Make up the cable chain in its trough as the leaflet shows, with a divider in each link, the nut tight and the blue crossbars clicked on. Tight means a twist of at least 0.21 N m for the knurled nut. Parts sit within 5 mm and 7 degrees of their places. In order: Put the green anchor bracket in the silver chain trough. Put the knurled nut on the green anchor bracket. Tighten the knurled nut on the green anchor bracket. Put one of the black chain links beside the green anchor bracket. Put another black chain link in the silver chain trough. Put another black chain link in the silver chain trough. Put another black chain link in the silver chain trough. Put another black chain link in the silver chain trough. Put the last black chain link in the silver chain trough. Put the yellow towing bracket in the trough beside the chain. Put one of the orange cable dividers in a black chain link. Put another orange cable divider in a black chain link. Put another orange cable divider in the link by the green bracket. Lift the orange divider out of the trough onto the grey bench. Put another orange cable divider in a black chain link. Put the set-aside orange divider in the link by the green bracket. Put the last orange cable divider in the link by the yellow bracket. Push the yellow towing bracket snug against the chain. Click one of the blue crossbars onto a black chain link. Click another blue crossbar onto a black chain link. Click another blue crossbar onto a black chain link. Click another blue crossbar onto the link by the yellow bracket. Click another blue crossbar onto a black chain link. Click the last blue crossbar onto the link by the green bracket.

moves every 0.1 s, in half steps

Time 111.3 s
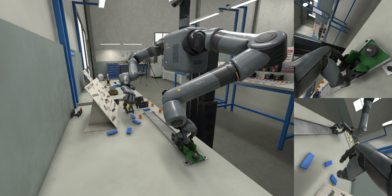C514 R467572462475587458561480423014t517525624i525567625m506544575r487540566e473501580 L539590402483589543412507452035t513492623i526425625m506455563r486457557e595495372

Lt501497500i500502500
L504498499t500501500i500499500
R501500502 L503498501t500501500i500499500
Lt500501500i500498500
Lt500501500i500498500
Lt502505500i501490500m500501503r500501503
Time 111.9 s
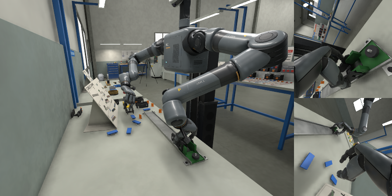C514 R467572462475587458561480423014t517525624i525567625m506544575r487540566e473501580 L540589402484589543412507453040t513496623i526422625m506455563r486457557e595495372

Lt503507500i501488500m500500506r500502506
Lt503505500m500500506r500503507
Lt503497501i500502500m500500509r500502507
L499500498t501493501
L497500499
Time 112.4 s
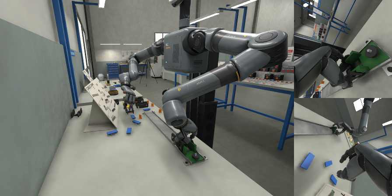C514 R467572462475587458561480423014t517525624i525567625m506544575r487540566e473501580 L540589402484589543412507453044t517496624i527415625m506456575r487460566e594495372

L497500499i500505500
Lt500498500
Li499505500
Li499505500
Lt500503500i499505500
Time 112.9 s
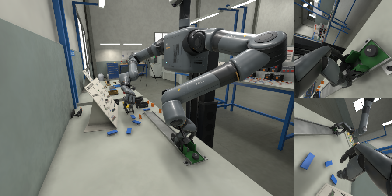C514 R467572462475587458561480423014t517525624i525567625m506544575r487540566e473501580 L539589401484589543412507453039t517495624i526422625m506456575r487460567e594495372

Li499505500
Lt500494500i499507499m500500499
Lt501482499i499516496m500500497r500500497
Lt501473497i498524493
Li498524493m500500497r500500497
Lt503474497i498526493m500500497r500500497
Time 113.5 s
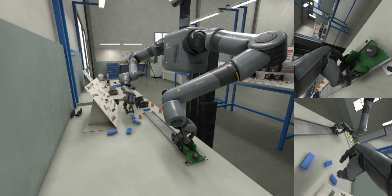C514 R467572462475587458561480423014t517525624i525567625m506544575r487540566e473501580 L540589402484589543412507453035t515492624i526425625m506456572r487460564e594495372

Lm500500497r500500497
Lm500500497r500500497
hold
L498498501499502498500m500500497r500499497
L498496501499502496500
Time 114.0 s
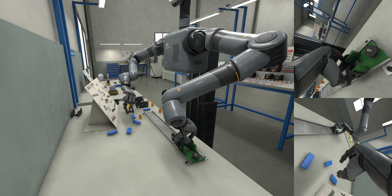C514 R467572462475587458561480423014t517525624i525567625m506544575r487540566e473501580 L539589402484589543412508453035t516492624i526425625m506456568r487460559e594496372

L498498501497504495500i498527492m500500497
L499500503494504495500m500500497r500499499
L501502504489504495500
L501502504487502495500
L502504503m500499499r500499499
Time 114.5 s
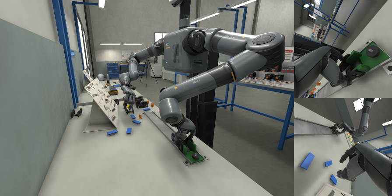C514 R467572462475587458561480423014t517525624i525567625m506544575r487540566e473501580 L539589402490592537411508454035t516493624i526425625m506456564r487458557e593497372

L501506502
L501506502500498500500
L500508500502498499500
L500510500506500501500
L500510500508502502500
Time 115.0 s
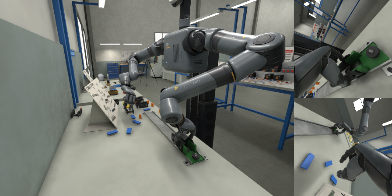C514 R468572462475587458561480423014t517525624i525567625m506544575r487540566e473501580 L540590402489592537412508453036t515492624i526425625m506455563r486457556e593497372

L500500500500500500500
hold
hold
Lt505474497
hold
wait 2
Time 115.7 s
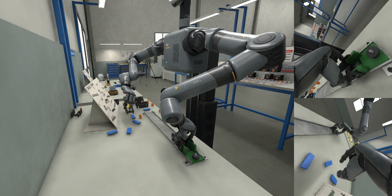C514 R468572462475587458561480423014t517525624i525567625m506544575r487540566e473501580 L540590402489592537412508453036t515493624i526425625m506455563r486457556e593496372

L500500500504500499500
L502498499510502500500
L503498501
L505500504496500498500
L506502505491500497500
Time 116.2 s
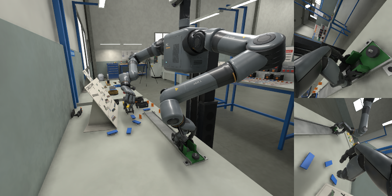C514 R467572462475587458561480423014t517525624i525567625m506544575r487540566e473501580 L540589402489591539412509454036t516494624i526426625m506455563r486457556e593496372

L503502505492500496500
L503502505495500496500t505471497i498524493
hold
hold
L504502502504500499500
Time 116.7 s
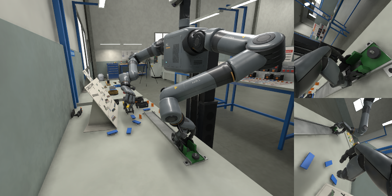C514 R467572462475587458561480423014t517525624i525567625m506544575r487540566e473501580 L540590402490593535412509453037t516494624i526427625m506455563r486457556e593496372

L506498501513498498500
L507496500519498497500
L507496500514500493500
L506498501509500492500
L507498503505500494500
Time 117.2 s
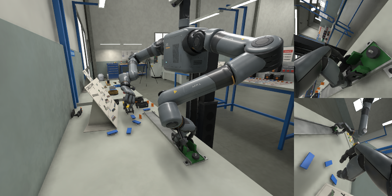C514 R467572462475587458561480423014t517525624i525567625m506544575r487540566e473501580 L540589402493589545413516454037t516495623i526428625m506455563r486457556e592499372

L508498504
hold
hold
hold
L509500506499500496500
L511502505497500495500
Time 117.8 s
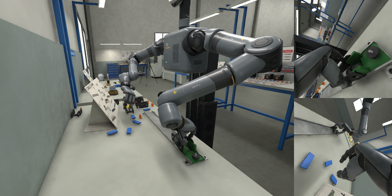C514 R467572462475587458561480423014t517525624i525567625m506544575r487540566e473501580 L540589402493589546413517454037t516495623i526428625m506455563r486457556e592499372

L509506506497502495500
L509508506498502497500
L508508504497500499500
L508508502498500501500
L508508502499500503500
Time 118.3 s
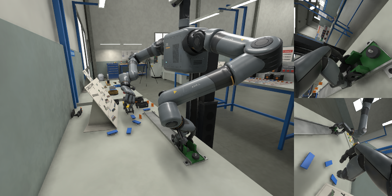C514 R467572462475587458561480423014t517525624i525567625m506544575r487540566e473501580 L540590402492590542413514454037t515496623i526428625m506455563r486457556e592499372

L507508500501500504500t507470497i498522493
L506510501501502504500
L506510501
L504506499500500500500
hold
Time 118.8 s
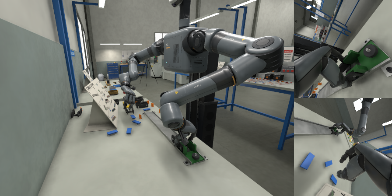C514 R467572462475587458561480423014t517525624i525567625m506544575r487540566e473501580 L540592402489590542412510454037t516496623i526428625m506455563r486457556e593499373

hold
hold
L502500499500500500500
hold
hold
hold
L500500500
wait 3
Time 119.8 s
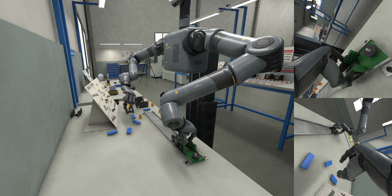C514 R467572462475587458561480423014t517525624i525567625m506544575r487540566e473501580 L540592402489590542412510454037t516495623i526428625m506455563r486457556e593499373

R501494504502498499500t500499500i500502500 L503502501t504475498i498518495
R498488511506496498500t500493500i500508500 L506502501t501491500i499507499
R494490531518488495500t500487500i501513500 Lt500501500i500499500
R490492553530476491500t500484500i501516500 L504496499
R488496578545462489500t500482500i501517500 L503470501t501501500i500498500
